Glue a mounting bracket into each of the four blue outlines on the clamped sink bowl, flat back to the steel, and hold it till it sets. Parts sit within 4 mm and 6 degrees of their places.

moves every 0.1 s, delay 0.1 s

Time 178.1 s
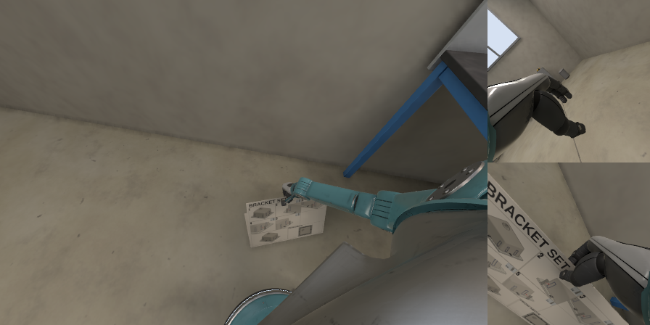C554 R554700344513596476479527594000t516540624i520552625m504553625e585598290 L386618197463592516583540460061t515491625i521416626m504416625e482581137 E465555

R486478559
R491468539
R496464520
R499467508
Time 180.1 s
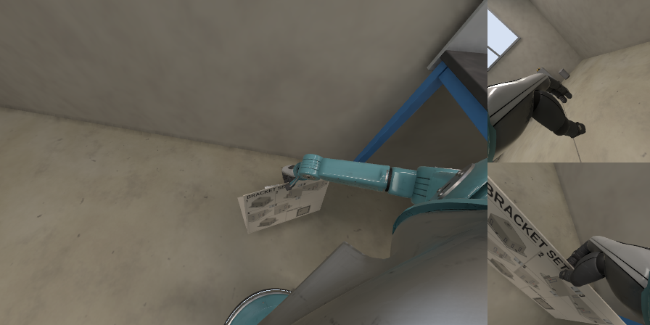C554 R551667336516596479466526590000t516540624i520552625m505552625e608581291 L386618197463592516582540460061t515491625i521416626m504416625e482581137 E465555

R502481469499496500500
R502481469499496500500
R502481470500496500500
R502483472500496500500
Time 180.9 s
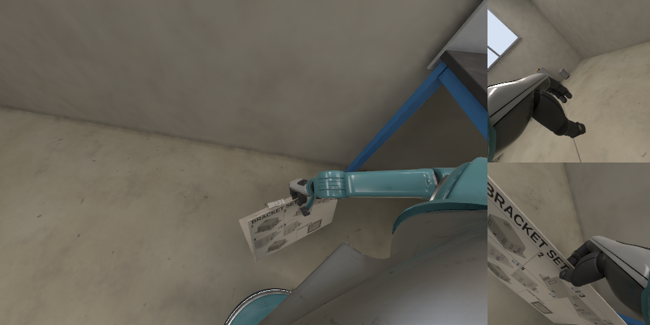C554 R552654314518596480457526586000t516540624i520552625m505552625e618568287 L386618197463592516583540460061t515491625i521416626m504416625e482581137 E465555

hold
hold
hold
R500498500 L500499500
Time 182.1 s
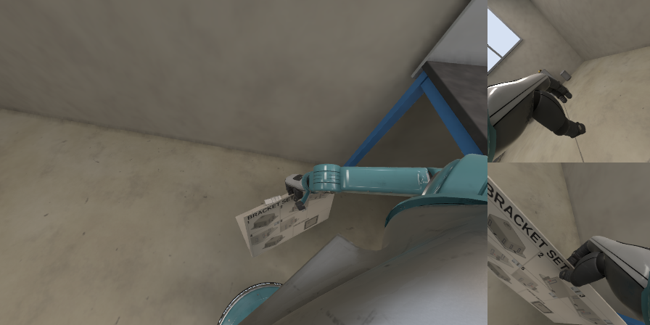C554 R548652319518596480456526586000t516540624i520552625m505552625e616572287 L382616204462591517582541461061t515491625i521416626m504416625e477587142 E465555

R500479500e501486494 L500480500e499489500
R500480500e500486494 L500481500e499488500
R500479500e500486494 L500480500e499487499
R500478500e500485494 L500479499e499487499
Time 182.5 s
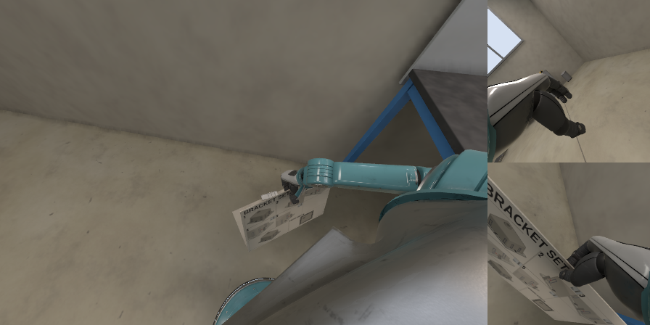C554 R545653324518596480456526586000t516540624i520552625m505552625e613576289 L379617208462591517582541461061t515491625i521416626m504416625e474592146 E465555

R500478500e500485495 L500480499e499487500
R500478500e500485495 L500479500e498487500
R500479500e500485495 L500479500e498487500
R500480500e499485495 L500481500e499486500
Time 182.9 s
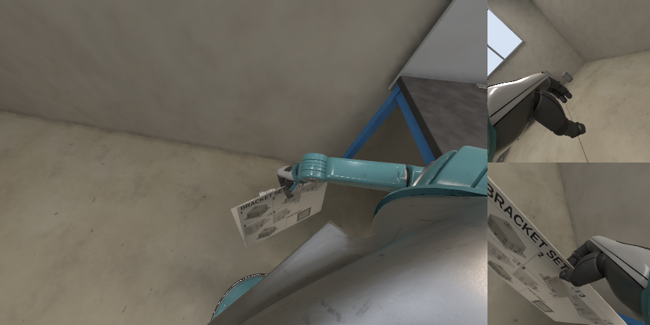C554 R542653328518596481456526586000t516540624i520552625m505552625e610579291 L376617212462591517582541461061t515491625i521416626m504416625e470595150 E465555

R500479500e499484495 L500480500e499485500
R500478500e499484495 L500479500e499485500
R500478500e499484495 L500479500e498485501
R500479500e499484495 L500480500e499485501
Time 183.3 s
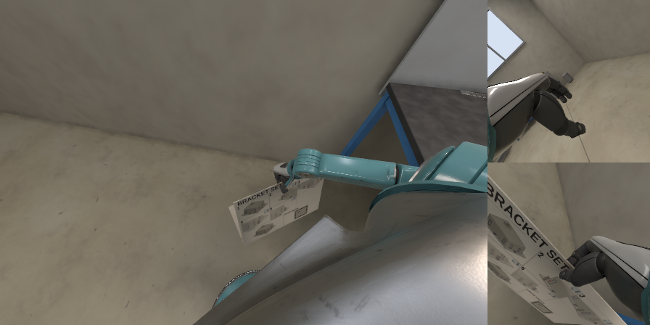C554 R539654332518596480456526586000t516540624i520552625m505552625e607582293 L373618216463591517582541460061t515491625i521416626m504416625e467598154 E465555

R500478500e499484496 L500479500e499485501
R500479500e499484496 L500480500e499485501
R499480500e499484496 L500481500e499484501
R500480500e498484495 L500481500500500499500e499484501
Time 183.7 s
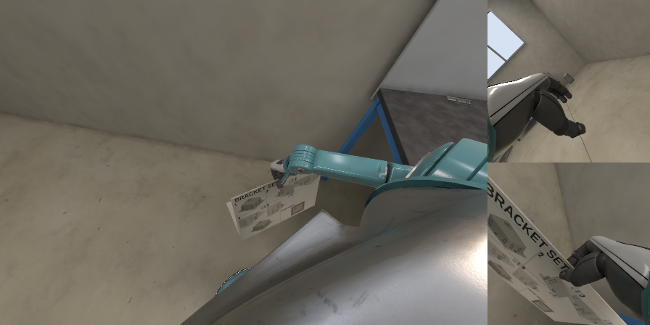C554 R537654336518596481456526586000t516540624i520552625m505552625e604584294 L370619220463591517582541460061t515491625i521416626m504416625e464601158 E465555

R500478500e498484495 L500479500e499484501
R500479499e498484495 L500480500e500484501
R500484499e497486495 L500485500e501484502
R500489500e496490495 L500490500499500500500e502486502
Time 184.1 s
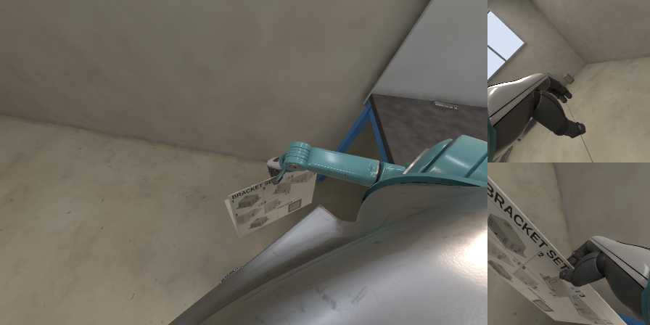C554 R534655339518596480456526586000t516540624i520552625m505552625e601587295 L368620223463591517583540460061t515491625i521416626m504416625e461603163 E465555

R500493500e497496496 L500494500e501492501
R500497500499500499500
R500499500
R500498500500500500500 L500499500
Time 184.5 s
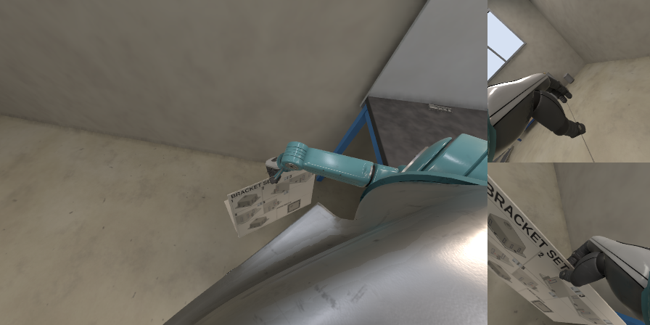C554 R534657340519596480456527586000t516540624i520552625m505552625e599588295 L367621224463592516582540460061t515491625i521416626m504416625e461604164 E465555

hold
Rt502524489i499483492
R499498501 Lt500496500i500504500m500505500
R497495501500498500500
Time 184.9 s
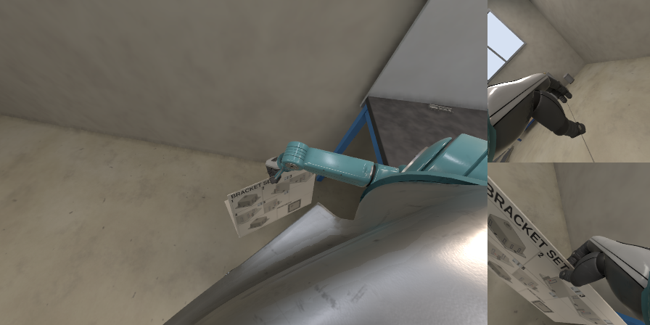C554 R534657340519596480456527586000t516540624i521552625m505553625e599588295 L367621224463592516582540460059t515490625i521417626m504417625e461604164 E465555

R493491501500496500500 Lt500496500i500505500m500505500
R490486502500495500500 Lt500496500i500504500m500503500
R487481503500493500500 Lm500502500
R483476504500491500500 Li500502500
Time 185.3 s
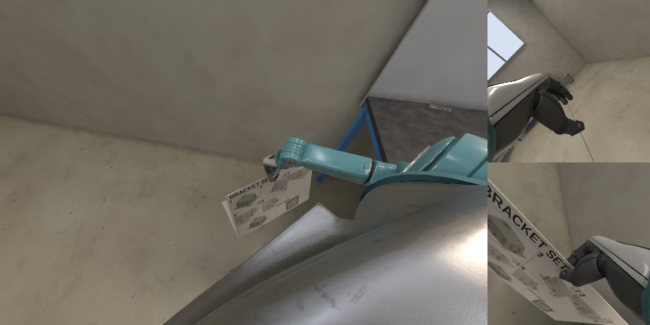C554 R530651341520596481450527582000t516540624i521552625m505553625e598588298 L367621224463592516582540460049t515485625i521422626m504422625e461604164 E465555

R480472504500490500500 Lt500492499i500506499m500503499
R479471504500489500500 Lt500499500i500501500m500501500
R479470503500488500500 Li500499500
R479470503500488500500 Lm500499500
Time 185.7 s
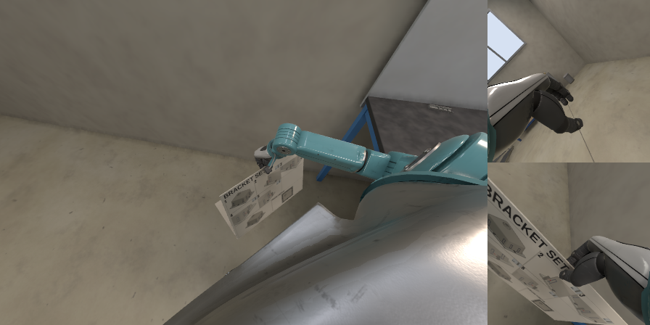C554 R521639342523596486437526573000t516540624i521552625m505553625e593586305 L367621224463592516582540460044t515483625i521424625m504423625e461604164 E465555

R479470503499488500500 Lt500501500
R479470502499488500500
R480470502500488500500
R481470501500488500500
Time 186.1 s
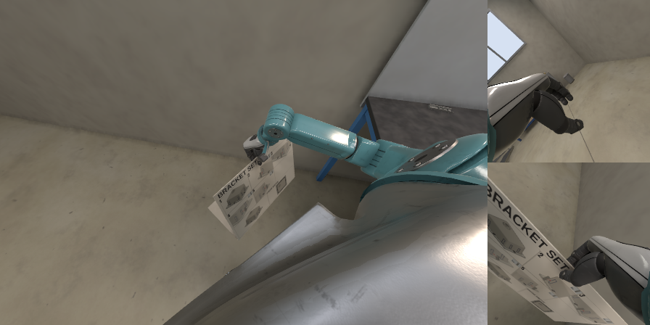C554 R512627344526596490425527560000t516540624i521552625m505553625e587585313 L367621224463592516582540460046t515483625i521423625m504423625e461604164 E465555

R481470501500488500500
R481470501500488500500
R482471501500488500500
R483471501500488500500
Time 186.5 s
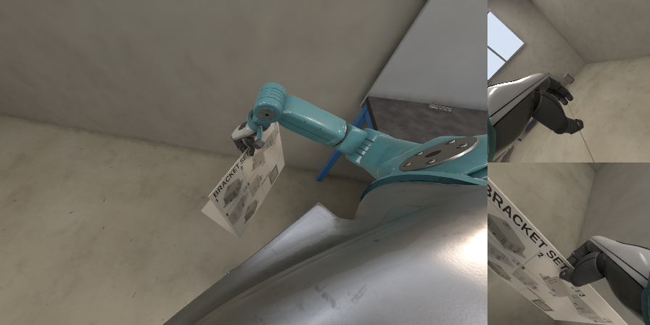C554 R505614344527596495415526546000t516540624i521552625m505553625e579583320 L367621224463592516582540460046t515484625i521423625m504423625e461604164 E465555

R483471500499488500500
R483470500499488500500
R484470500500487500500
R485471500500487500500
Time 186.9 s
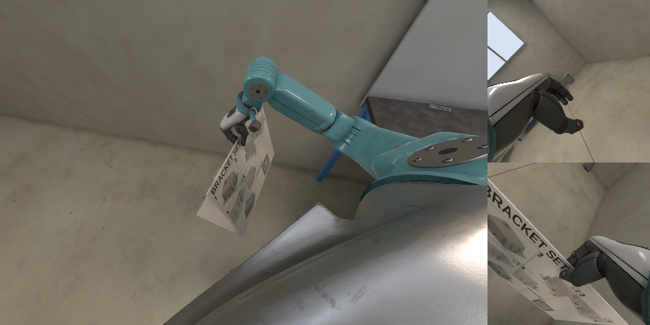C554 R498602345528596500408527529000t516540624i521552625m505553625e570580326 L367621224463592516582540460046t515484625i521423625m504423625e461604164 E465555

R485471499500488500500e483482516 L502499504500502501500
R485471497500488499500m500492495e485477517 L506498513498505502500e494497493
R485470495500487500500e486475517 L512497525496510504500e486494486
R485471493500487500500e488473516 L520496539494515506500e481495488
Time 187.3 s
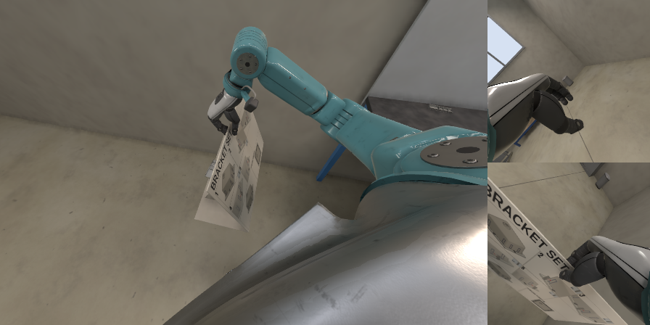C554 R491590344528596505404527511000t516540624i521552625m505552625e563571333 L370621230461591516578541453046t515484625i521423625m504423625e458603161 E465555

R486471491500488500500e487474514 L525495548493518508500e482500499
R486471490500488500500e486475512 L528494550492519509500e484506509
R486471488500487500500e487473511 L528494549492519509500e484508515
R487471486499487500500e487471510 L528494549492518508500
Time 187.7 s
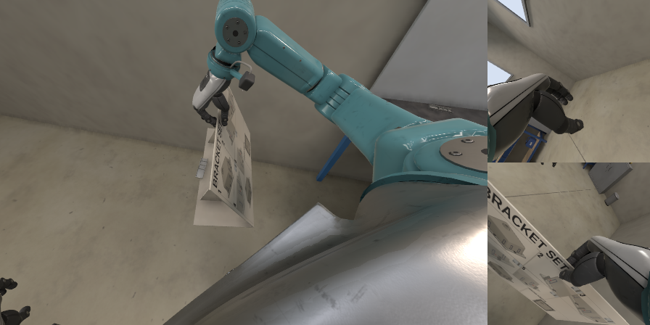C554 R485577339527596511404528493000t516540624i521552625m505553625e557559339 L381618251454587517556543429046t515484625i521423625m504423625e451604164 E465555

R487471485499487500500e485474507 L529493549491518508500
R487471485500487500500e485474506 L530493549490518508500
R487471484500488500500e482477504 L530492548491518507500
R488471483500487500500e483476503 L530492547491518507500
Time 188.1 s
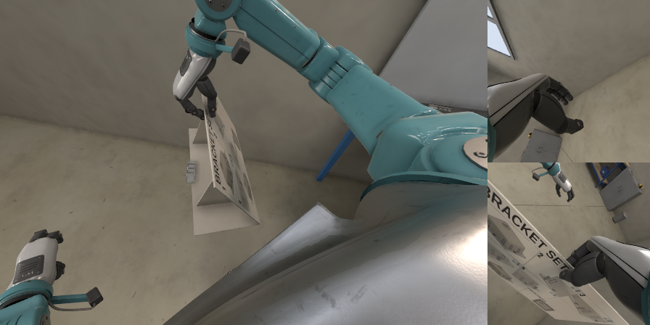C554 R479565333524596516407528475000t516540624i521552625m505553625e550548341 L394615272448584517530537412046t515484625i521423625m504423625e443609177 E465555

R489472482500487500500e484474502 L531492547491518507500
R490473482500488500500e486473501 L531491547490518506500
R491476484499489500500e488475500 L531489547490519505500
R492480487500491500500e488481499 L531488546491521505500
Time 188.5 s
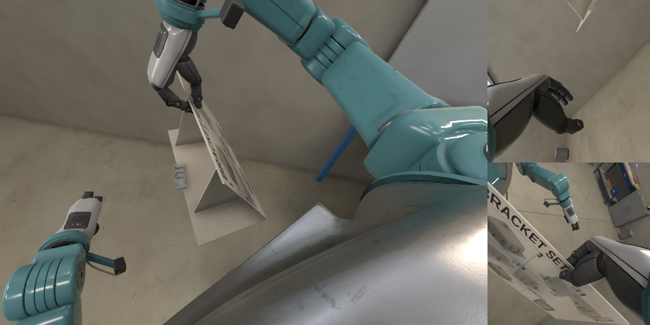C554 R475554326521596520414528458000t516540624i521552625m505553625e543537342 L407611293445581520501525403046t515484625i521423625m504423625e434610196 E465555

R494484490500493500500 L528488542492520504500
R496489492500495500500 L522490533494516502500
R498493495500497500500 L514493522496511501500e486491524
L507497510e490494510
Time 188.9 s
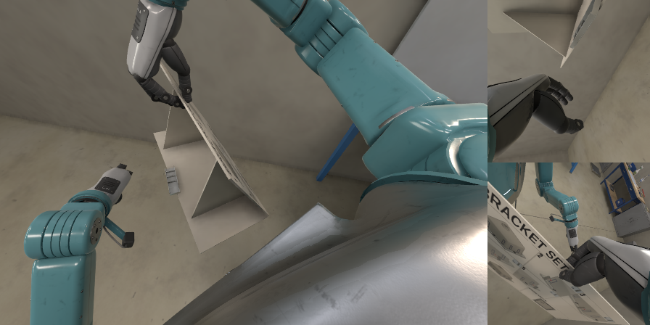C554 R473549322520596522417528451000t516540624i521552625m505553625e540534341 L417607307446580525477514404046t515484625i521423625m504423625e428607212 E465555

L501499502e496498502
R500499500
hold
hold
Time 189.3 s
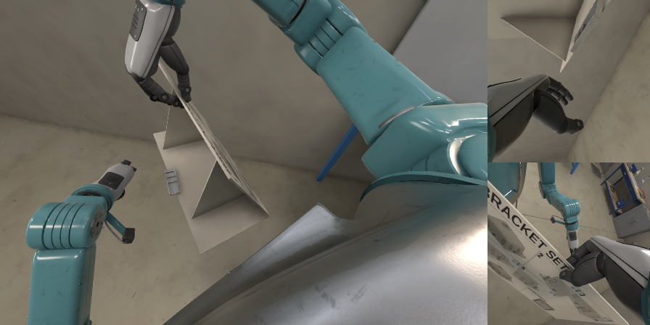C554 R473549322520596522418528451000t516540624i521552625m505553625e540533341 L418607308446580525476514404046t515484625i521423625m504423625e427606212 E465555

hold
L500500500
L500500501
hold
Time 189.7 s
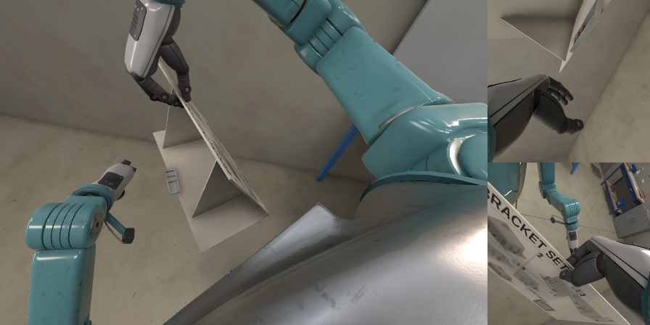C554 R473549322520596522418528451000t516540624i521552625m505553625e540533341 L417607308446581525476514404046t515484625i521423625m504423625e427606212 E465555

hold
hold
B501500499
B503501495
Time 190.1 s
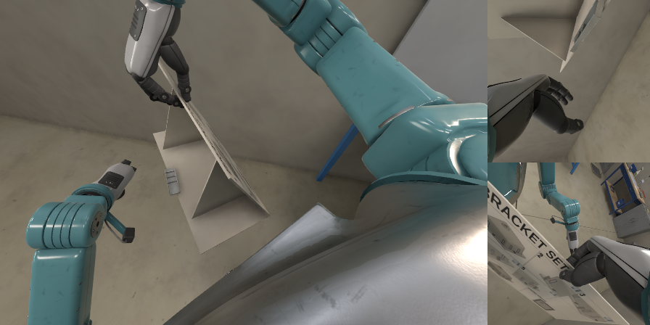C554 R473549322520596522418528451000t516540624i521552625m505553625e540533341 L417607308446580525476514404046t515484625i521423625m504423625e427606213 E465555

B506502489
B510504482
B514505476
B517506470
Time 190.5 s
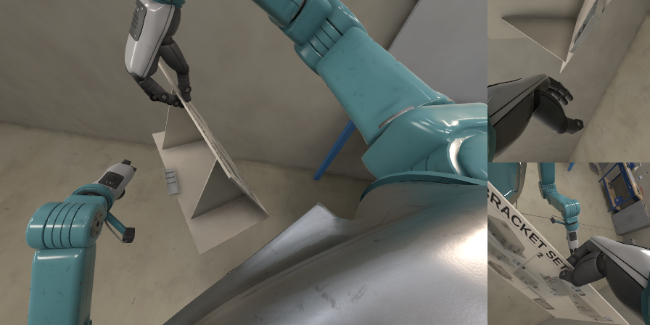C554 R473549323520596522417528451000t516540624i521552625m505553625e540534341 L417607308446580525476514404046t515484625i521423625m504423625e427606213 E465555

B520507464
B523508458
Rt503524489 B526509453
B529510448
